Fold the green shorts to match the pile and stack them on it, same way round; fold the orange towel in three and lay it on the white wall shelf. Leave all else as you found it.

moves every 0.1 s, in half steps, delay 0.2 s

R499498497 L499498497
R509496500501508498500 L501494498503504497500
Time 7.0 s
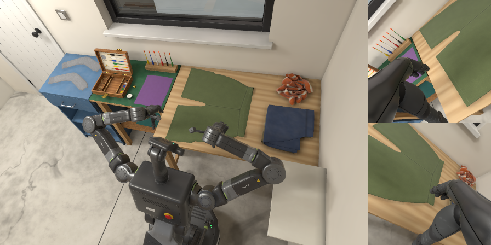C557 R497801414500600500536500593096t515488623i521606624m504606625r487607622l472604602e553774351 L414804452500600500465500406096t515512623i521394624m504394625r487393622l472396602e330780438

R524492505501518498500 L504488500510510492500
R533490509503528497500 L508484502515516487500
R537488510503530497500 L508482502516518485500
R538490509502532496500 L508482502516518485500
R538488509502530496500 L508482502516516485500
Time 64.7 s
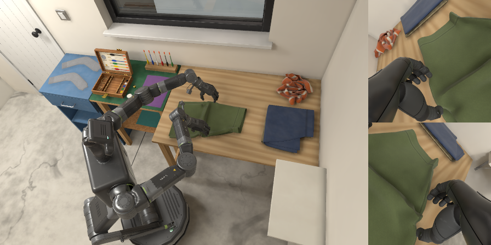C557 R472837447500600500600500495062t515509624i521585625m504586625r487586621l472588609e457786370 L489837504500600500405500531062t515492624i521415625m504415625r487414622l472412609e393793490

R483506442509488495500e535508439 L500496496
R479506435510486493500e534506432
R480506434510486493500e530508430
R479506435509486495500e525510432
R480508438508488497500e521510435
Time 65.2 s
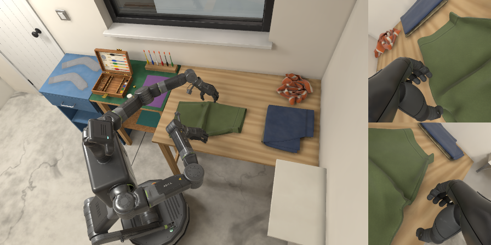C557 R468839434504600507600495505062t515509624i521585625m504586625r487586621l472588609e465788356 L489837504500600500405500531062t515492624i521415625m504415625r487414622l472412609e394793490

R483506446508490497500
R485504456505492498500
R490502473503494499500
hold
hold
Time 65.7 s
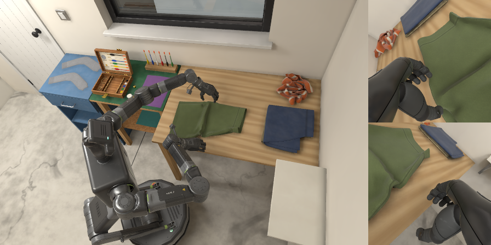C557 R464841421507599514599491514062t515509624i521585625m504586625r487586621l472588609e470790340 L489837504500600500405500531062t515492624i521415625m504415625r487414622l472412609e394793490

hold
hold
R507496523497506501500 L499498497
R514494551494512504500 L500498500
R517492567490516507500 L501500503
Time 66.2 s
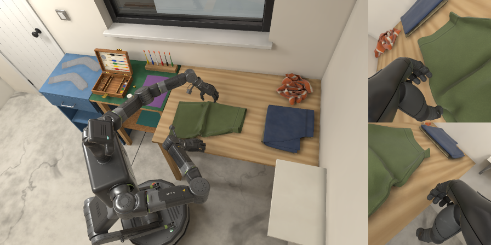C557 R464841421506599514599492514062t515509624i521585625m504586625r487586621l472588609e470791339 L489837504500600500405500531062t515492624i521415625m504415625r487414622l472412609e394793490

R520492566489516506500 L503500503
R519492564491516505500e471484577 L502500501
R517492563491516505500 L503500499
R517492563491516505500 L502500501
R518492561491514505500 L502500501
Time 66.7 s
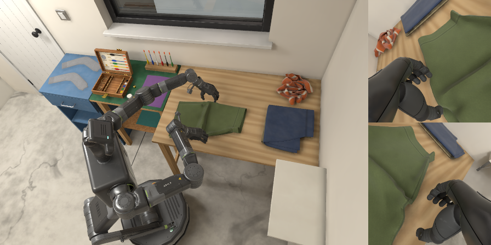C557 R469840438503600505600497501062t515509624i521585625m504586625r487586621l472588609e465789356 L490838505500600500405500531062t515492624i521415625m504415625r487414622l472412609e395793489

R513502543 L499508502
R506514520498504499500 L498516499
R504522506 L499522497
R504522506 L500522496
R503520508 L499522497
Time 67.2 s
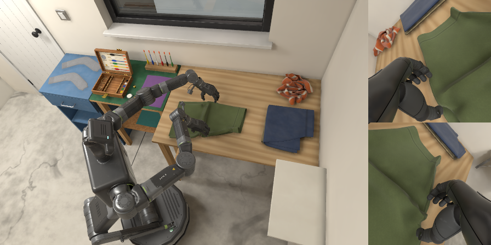C557 R472841449500600499600500493062t515509624i521585625m504586625r487586621l472588609e456787371 L490841506500600500405500531062t515492624i521415625m504415625r487414622l472412609e396794488

R501520507 L498520499
R500516504 L498516499
R500510500 L498512499
R499506497 L499508497
R499508497 L499506497
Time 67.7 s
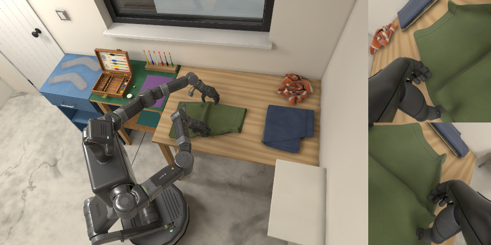C557 R473847451500600499600500493062t515509624i521585625m504586625r487586621l472588609e453791373 L491847506500600500405500531062t515492624i521415625m504415625r487414622l472412609e397796487

R499508497 L497506497
R499508497 L497506497
R497508497 L497508497
R497508497 L499506497
L499504497
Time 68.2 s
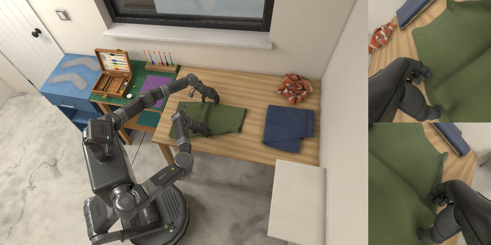C557 R473849451501600500600499493062t515509624i521585625m504586625r487586621l472588609e453792373 L490849506500600500405500531062t515492624i521415625m504415625r487414622l472412609e397797486

hold
hold
Rt500503500i500498500r500495501l500496500 Lt500496500i500502500m500501500r500505500l500505500
Rt500510500i500495500m500497500r500494501l500494500 Lt501489500i500505500m500503500r500506500l500506500
Rt500517499i499491500m500495500 Lt501482499i500509500m500505500
Rt501517498i499491499m500494499r500497500l500497500 Lt501484499i500510500m500505500r500504500l500503500
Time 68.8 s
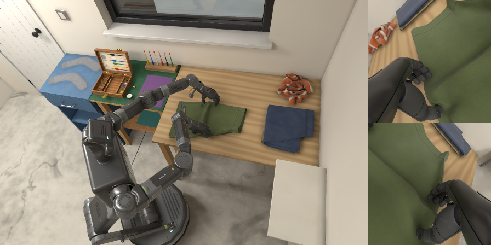C557 R473850451501600500600499493061t515509624i521586625m504586625r487585621l472587609e453792373 L491850506501600500405501531061t515491624i521415625m504415625r487415622l472413609e398797486

Rt501518497i500489499m500493499r500496500l500496500 Lt501486497i499511499m500506499r500505500l500505500
Rt501509498m500493499r500494500l500494500 Lt500494499m500506500r500507500l500507500
R499500497t500503500i500496500m500496500 Lt500498500
Rt499494502i500501501m500499501r500499500l501500500 Lt499505501i501500500m500500501r501500500l501500500
Rt499487502i500504501m500502501r500503500l500504500 Lt499511501i500497500m500497500r500495500l500495500
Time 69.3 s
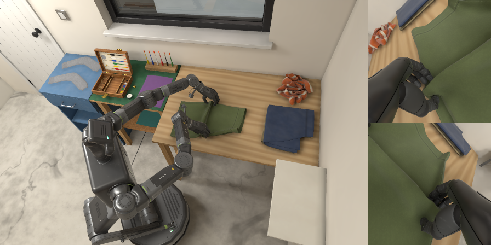C557 R473850451501600500600499493031t516530622i521574625m504578624r487577622l472578609e453792373 L491850506501600500405501531033t516472623i521425625m504423624r487424622l472422609e398798486

Rt499486502i500505501r500504500l500505500 Lt499512501i500496501l500494500
Rt499487501i500506500m500502500 Li500496501m500497500r500496500
Rt500490500i500505500 Li500496501
Rt500492500i500504500m501501500
Ri500503500 Li501496500
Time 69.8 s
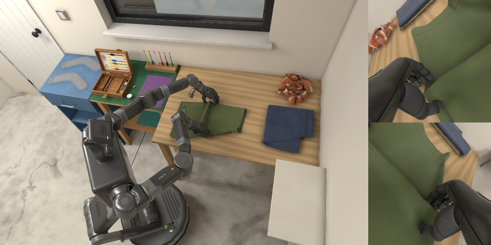C557 R472850451501600500600499493044t515518624i521577625m504578625r487578622l472581609e453792373 L491850506501600500405501531046t515484624i521423625m504422625r487422622l472419609e398798486

Rt500503500i500499500r500496500l500496500 Lt500497500i500501500r500504500l500505500
Rt500514499i500494500m500497500r500495500l500494500 Lt501492499i500504499m500502500r500507500l500507500
Rt501525496i500488499m500494499 Lt501486498i500508499m500503499r500506500
Rt502530493i500485498m500492499 Lt501483497i500509499m500505499
Rt502525493i500485497m500491499r500496500l500496500 Lt501479495i500512498m501506499r500502500l500502500
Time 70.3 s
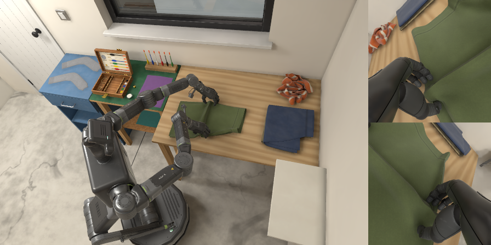C557 R472850451501600500600499493047t515516624i521578625m504579625r487576622l472578609e453792373 L491850506501600500405501531045t515482624i521423625m504421625r488424622l472423609e398797486

Rt501510497i500491498m500493499r500493500l500494500 Lt501487497m500505500r500503500l500503500
Rt500500501i500496500m500496500r500495500 Lt500492498i500509499m500505500r500505500l500505500
Rt499491504i500501501m500501501r500499500l500499500 Lt500501501i500504500r500506500l500505500
Rt499483504i500506501m500504501r500504500l500503500 Lt499504502i500502501m500502501r500505500l500505500
Rt499482504i500507501m500504501l500504500 Lt499506503r500504500
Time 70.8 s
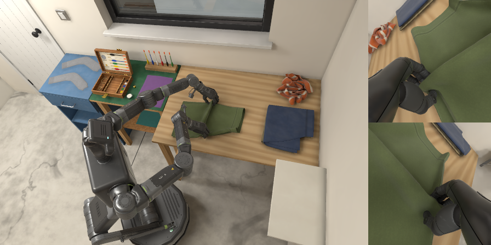C557 R473850451501600500600499493009t517542619i521565624m504568624r487568622l472570609e453792373 L491850506501600500405501531015t517461620i521434624m504429624r488430622l472428609e398798486

Rt499484503i500508501 Lt499506502i500500501r500503500l501503500
Rt499487502i500506501 Lm500501500r500503500l501503500
Rt499490501i500505501
Rt499492500 Lt500502501
Rt500503500i500499500r500495499l500496500 Lt500502501
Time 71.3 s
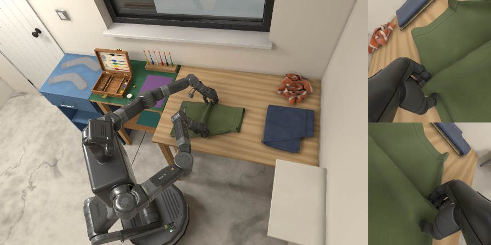C557 R472850451501600500600499493033t515523624i521571625m504572625r487572622l472574609e453792373 L491850506501600500405501531020t515468623i521435625m504431625r488437622l473434609e398797486

Rt501513498i500495499m500498500l500495500 Lt500504500i500498500m500500501r500497500l500497500
Rt502524495i500490498m500495499 Lt500505500i500496500m500499500r500493500l500493500
Rt502529491i500486496m500493498 Lt500505500i500496500m500499500r500492500l500493500
Rt501518495i500490498r500498500l500498500 Li500495501m500499500r500495500
Rt500504500i500496500m500497500r500496500l500496500
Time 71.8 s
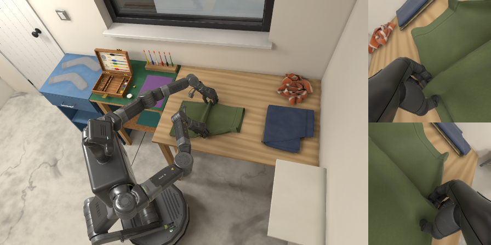C557 R472850451500600500600499493018t516535622i521566624m504568624r487568621l472569609e453793373 L491850506501600500405501531026t515473624i521434625m504431625r488433622l473431609e398797486

Rt500497502i500499501m500499501 Lt500498500i500498500r500504500l500503500
Rt499496502r500496500l501496500 Lt501490499i500503500m500502500r500506500l500505500
Rt499496501r500497500l501497500 Lt501483496i500507499m500504499
Rt499496501r500497500l500497500 Lt502480494i500509498m500505498
Rt500496501i500501500r500499500l500499500 Lt502479492i499512496m500507498r500502500l500503500
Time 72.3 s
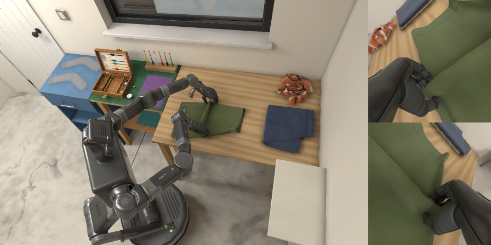C557 R472850451501600500600499493010t516539622i521563624m504565624r487563621l472565609e453792373 L490850506501600500405501531026t515473624i521433625m504431625r488433622l473431609e398797486

Rt500495502m500500501r500502500l500502500 Lt501488496i499509498r500502500
Rt500494502i500503501m500501501r500501500l500501500 Lt502484493i499512496m500506498r500502500l500503500
Rt500502500i500499500m500499500r500499500l500499500 Lm500506498r500503500l500502500
Rt501511497i500494499m500497499 Lt502486494i500512496m500505499l500502500
Rt501514495i499493498m500496498 Lt501490496i500510497r500502500l500502500
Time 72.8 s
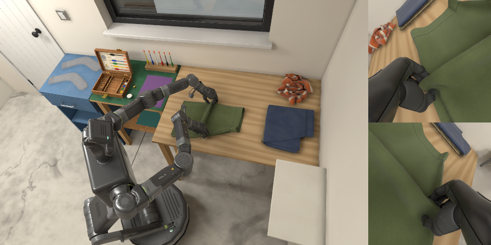C557 R472850451501600500600499493015t516534623i521564625m504565625r487562621l472564609e453792373 L491850506501600500405501531005t516457620i520438624m504437623r488438622l473436609e398798486

Rt502519492i499489497m500494498r500498500l500499500 Lt502484493i500513496m501506499r500502500
Rt502517493i499489497l500499500 Ll500502500
Rt503522489i500486495m500494498 Lt502480491i500516495m501507498
Rt503523488i500485494m500494498l500499500 Lt502479489i499517494m500508497r500501500
Rt503524488i499484494m500493498r500499500l500498500 Lt503478489r500502500l500501500
Li499517494m500509497l500501500
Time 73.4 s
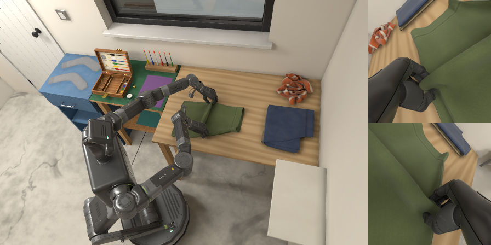C557 R472850451501600500600499493004t516542621i521561624m504561624r487559621l472561609e453792373 L491850506501600500405501531004t516457621i521438625m504438624r488441622l472439609e398797486

Rt503524488r500498500
Rt503525487i500483494m500492497l500499500 Li500518493l500501500
Lt503477488r500501500l500501500
Rl500499500
Rr500499500 L497502497l500501500
Rm501492497l500499500
Lm500509497
Rt503526487
Ri499483493 Li499518493
R501498498 L497500497t503476488
R499488497m500491497 L497490497i499519493
R499478497i499482494r500499500 L497480497r500501500e499486506
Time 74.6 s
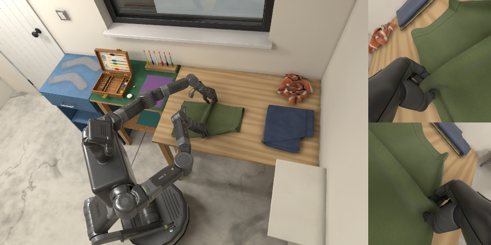C557 R472850451501600500600499493003t516542622i521560625m504560624r487556621l472558609e453792373 L491849506501600500405501531003t517457621i521439625m504439625r488444622l472442609e397798486

R499472497l500499500 L499472497t502476488m501509497l500501500
R499470497t503526486i499481493 L499468497
R498468495t503527486m500491496r500499500 L497468497t502475487r500501500
R500468496l500499500e504480500 L497468497i497520493m501509496l500501500
R499470497e504478500 L499468497
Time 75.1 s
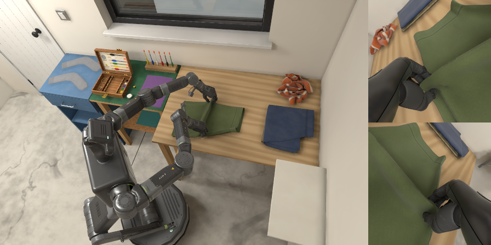C557 R472845451501600500600499493003t516542622i522560625m504560625r487556621l472557609e453790373 L491845506500600500405500531003t517457622i523439625m504440625r488445622l472442609e397795487

R499470497t503528486 L499466497i498520492
R497470497 L499468497t502474487m500509496r500501500l500501500
R498470495m501490496r500499500 L499468497i499521492
R497470497i498481492 L499470497
R499472497 L496470498m500510496
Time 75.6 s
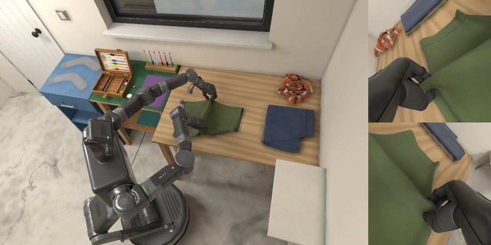C557 R472838450501600500600499493003t516542622i522560625m503560625r487555621l472556609e455785373 L491838506500600500405500531003t517457622i522439626m504441625r488446622l472444609e396792489

R499480497t503528485 L496480498t503473486m501510496r500501500l500501500
hold
Li500522491
hold
hold
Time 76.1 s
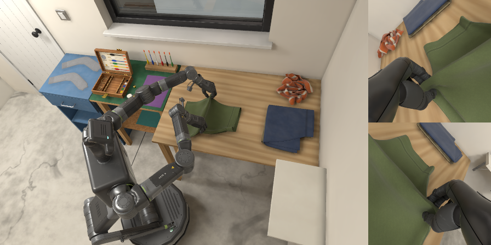C557 R472833450501600500600499493003t517542623i523560625m504560625r487554621l472556609e455783373 L490833506500600500405500531002t517457622i520439626m504441625r488447622l472445609e396790489

hold
R499482497 L500480496
R500466496 L500466496
R501456494e504466500 L500456496
R501456494e504456500 L498456495
R500458496e502460501 L498456495
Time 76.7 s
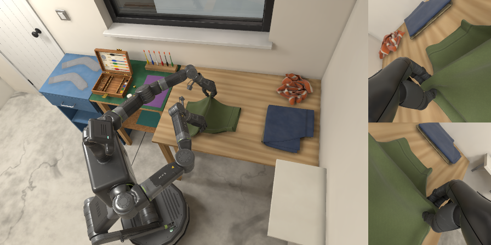C557 R473828450501600500600499493003t517542623i523560625m504560625r487554621l472556609e456780372 L491829506500600500405500531002t517457622i521439626m504441625r488447622l472445609e396788490

R502458496 L499456497
R502458496 L499458497
R503456495e499468502 L500456496
R501458494e498460499 L499458493
R501456494e498464499 L501456494
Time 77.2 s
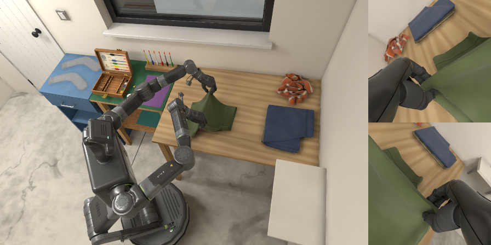C557 R473819450501600500600499493003t517542623i523560625m504560625r487554621l472556609e457774372 L491819506500600500405500531002t517457622i521439626m504441625r488447622l472445609e397785490

R501458494502500496500e499472497 L501456494497500497500
R502458492503498493500 L500458496497500492500
R503456493503498488500 L500456496496500489500
R503456493503498488500 L501454494497500488500
R502458492503500488500 L502456492498500490500
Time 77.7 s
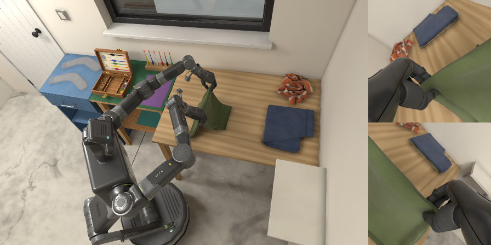C557 R474809449504600501600496494003t517542623i523560625m504560625r487554621l472556609e457765371 L491809505504600499405504531002t517457622i521439626m504441625r488447622l472445609e397780490

R502458490503500488500 L502456492498500490500
R502456492503498488500 L502456492496500489500
R503456493503498488500e497464492 L501458494496500489500e493486506
R503456493503498488500e494454493 L501458494496500489500
R504458491503500488500e494460493 L501456494497500488500
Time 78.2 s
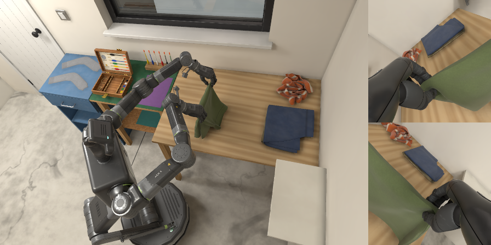C557 R475799448514599504599486495003t517542622i523560625m504560625r487554621l472556609e458760369 L493799504513599496406514531002t517457622i521439626m504440625r488447622l472445609e395779492

R502458490505500489500e497470492 L502456492497500488500
R502456492505498489500 L501454494496500489500
R502458492502498490500 L502458492496500489500m500511495
R502458490502498490500 L502458492496500489500
R504456491503500488500 L502456492496500489500
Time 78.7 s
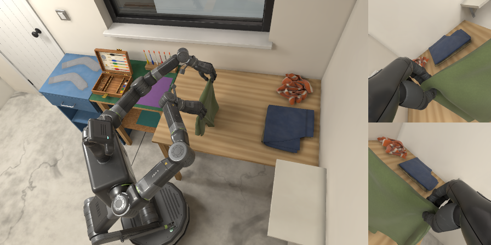C557 R477788447524597507597476495003t517542622i523560625m504560625r487554621l472556609e457750366 L494788503523597492408524530002t517457622i521439626m504440625r488447622l472445609e393776493

R503460493503500488500 L501458494498500490500
R500474496 L500472496499500493500
hold
hold
hold
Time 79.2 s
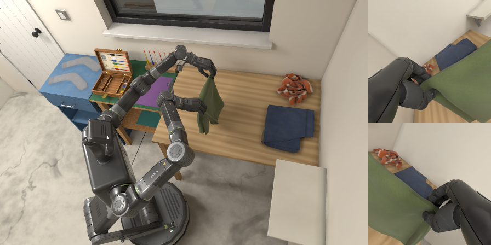C557 R478781446531595509595469495003t517542622i523560625m504560625r487554621l472556609e457746365 L495781502530595490410531530002t517457622i521439626m503441625r488447622l472445609e393775493

hold
R498496495
hold
hold
hold
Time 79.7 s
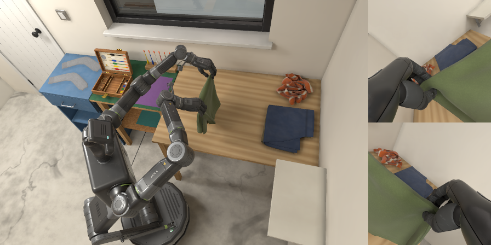C557 R478781446531595509595469495003t517542622i523560625m504560625r487554621l472556609e457746365 L495781502529595490410531530002t517457622i521439626m503441625r488447622l472445609e393775493

hold
hold
hold
hold
hold
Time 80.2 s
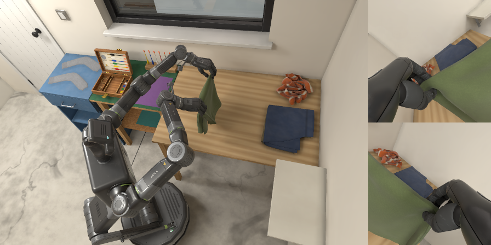C557 R478781446531595509595469495003t517542622i523560625m504560625r487554621l472556609e457746365 L495781502529595490410531530002t517457622i521439626m503441625r488447622l472445609e393775493

hold
hold
hold
hold
hold
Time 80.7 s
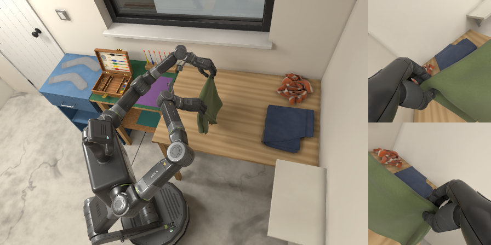C557 R478781446531595509595469495003t517542622i523560625m504560625r487554621l472556609e457746365 L495781502529595490410531530002t517457622i521439626m503441625r488447622l472445609e393775493

hold
hold
hold
hold
hold
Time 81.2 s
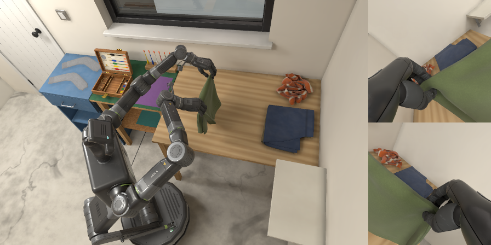C557 R478781446531595509595469495003t517542622i523560625m504560625r487554621l472556609e457746365 L495781502529595490410531530002t517457622i521439626m503441625r488447622l472445609e393775493

hold
hold
B504497499
B514490498
B526482497
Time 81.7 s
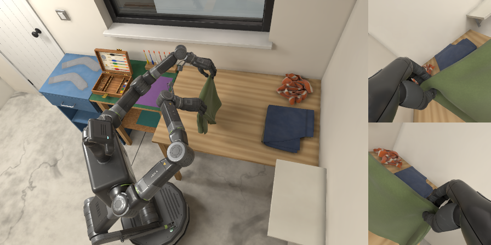C557 R478781446531595509595469495003t517542622i523560625m504560625r487554621l472556609e457746365 L495781502530595490410531530002t517457622i521439626m503441625r488447622l472445609e393775493

R511502494502500501500 B536474496
B544469494
B547466493
B547466493
B544469494
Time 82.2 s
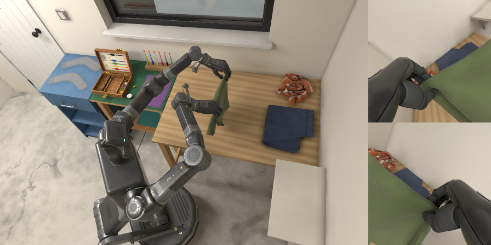C557 R501781439531595509595469493003t517542622i523560625m504560625r487554621l472556609e475747359 L518781494529595490410531531002t517457622i521439626m503441625r488447622l472445609e413775489

B537474495
B527481497
B516489498
B507496499
R492494498 B507498498
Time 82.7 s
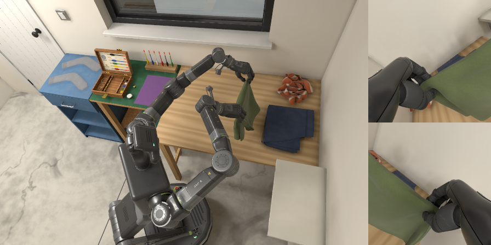C557 R527781430531595508595470492003t517542622i523560625m504560625r487554621l472556609e502746351 L546781486529595489411531533002t517457622i521439626m503441625r488447622l472445609e443775482

B516497497
B528494495
B538492492
B545490490
B550489490
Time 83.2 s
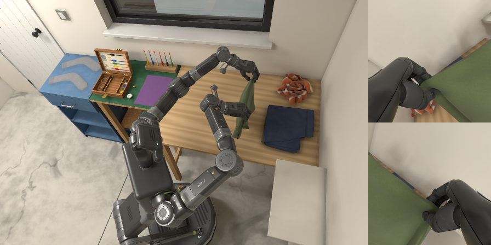C557 R538780430532594508594469490003t517542622i523560625m504560625r487554621l472556609e514747350 L558780486529595489411531534002t517457622i521439626m503441625r488447622l472445609e457775482

B553488490
B553488489
B552488489
B548489490
B544490491
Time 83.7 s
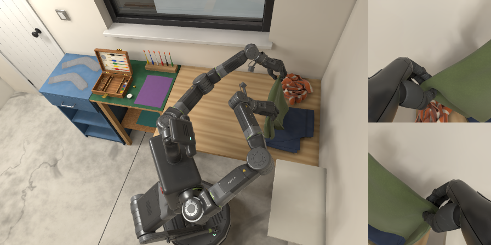C557 R571781429532595506594469486003t517542622i523560625m504560625r487554621l472556609e542746350 L593781483528595488413531538002t517457622i521439626m503441625r488447622l472445609e491775484

B537492493
B528494495
B518496496
hold
hold
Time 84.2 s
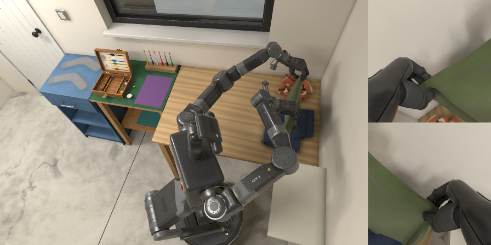C557 R591781427532595506594470484003t517542622i523560625m504560625r487554621l472556609e559746349 L614781481528595487414531540002t517457622i521438626m503441625r488447622l472445609e510775485

hold
hold
hold
hold
hold
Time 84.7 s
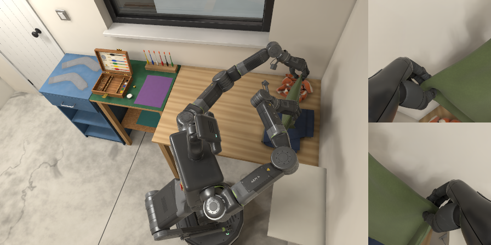C557 R590781427532595506594469484003t517542622i523560625m504560625r487554621l472556609e560746349 L614781481528595487414531540002t517457622i521438626m503441625r488447622l472445609e512775485

hold
hold
hold
hold
hold
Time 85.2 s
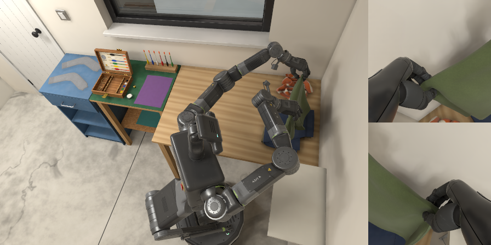C557 R591781427532595506594469484003t517542622i523560625m504560625r487554621l472556609e561746349 L614781481528595487414531540002t517457622i521438626m503441625r488447622l472445609e513775485

hold
hold
hold
hold
hold
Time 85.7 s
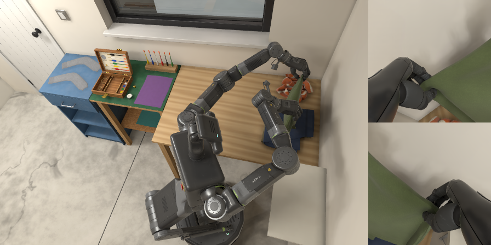C557 R591781427532595506594469484003t517542622i523560625m504560625r487554621l472556609e561746349 L615781481528595487414531540002t517457622i521438626m503441625r488447622l472445609e513775484

hold
hold
hold
hold
hold
